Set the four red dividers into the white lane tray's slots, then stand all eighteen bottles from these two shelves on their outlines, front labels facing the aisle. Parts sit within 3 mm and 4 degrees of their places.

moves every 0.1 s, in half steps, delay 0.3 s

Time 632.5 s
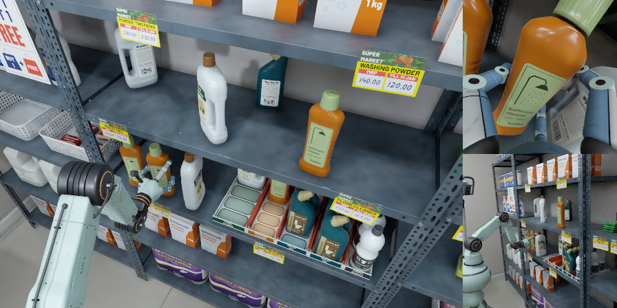C543 R431727476530500595595501470091t500445646i544530647m455530647e410646385

R513490451500504500500
R522484426502504502500
R530484413500506502500
R540484410500506500500
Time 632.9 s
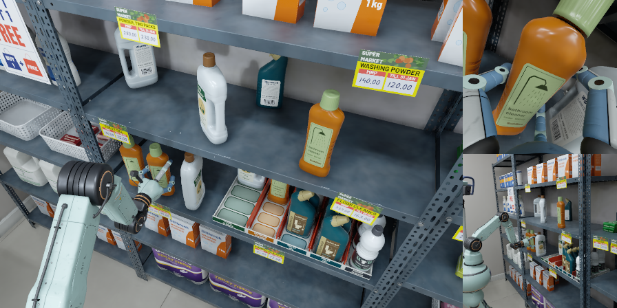C543 R431726474531500595595501469090t500445646i543530647m455528647e410645385

R548486415500506500500
R560488428500508500500
R573486442502508500500
R585484455502506500500
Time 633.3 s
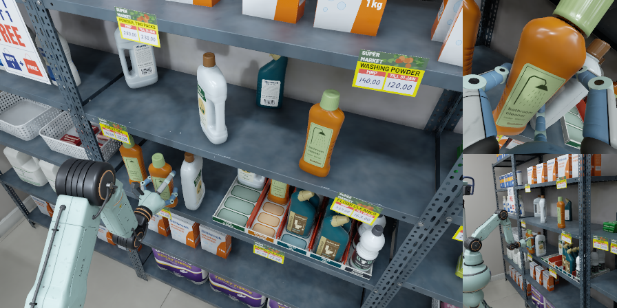C543 R438723456534500594594502466090t500445646i543530647m455528647e414639380

R594482466500506500500
R601482475500508500500
R602482485500508500500
R604480491500508500500
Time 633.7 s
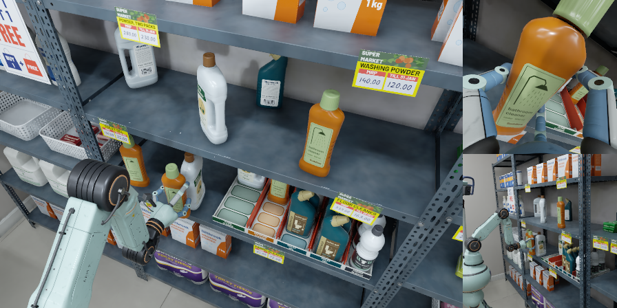C543 R453721443538499592592502462090t500445646i543529647m455528647e425635374

R605482493500508500500
R607482494500508500500
R605482493500506500500
R599482495500506500500
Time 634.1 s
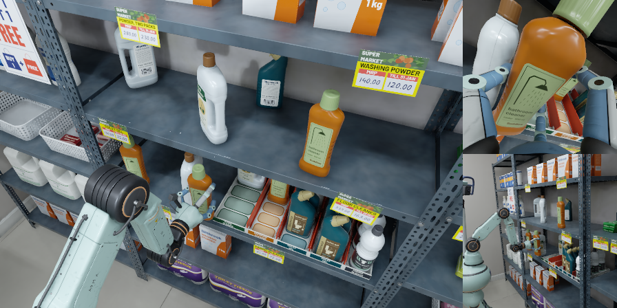C543 R476717439543499590590501457090t500445646i543529647m455528647e437633366

R593486496500508502500
R587488497
R579492499500506500500
R579496499500506500500
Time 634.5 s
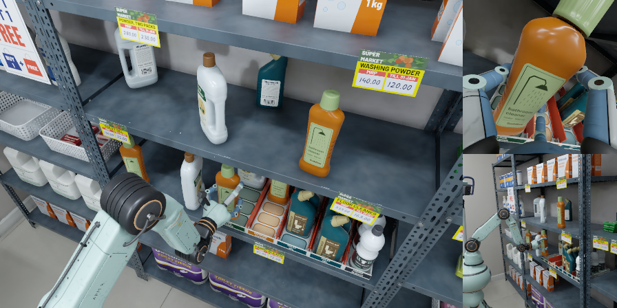C543 R499714437548499588588501452090t500445646i543530647m455528647e446634360

R576502500500506500500
R568510501500506500500
R558520504
R547526513502504500500
